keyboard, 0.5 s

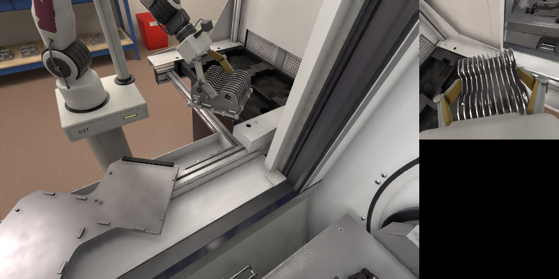R 59 383 609, 64 71 -28, -41 1 -91, 138. Camera 556, 2 73 68, 100 -3 0

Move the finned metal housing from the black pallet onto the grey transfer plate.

> a55 s75 i1 e19 j2 x10
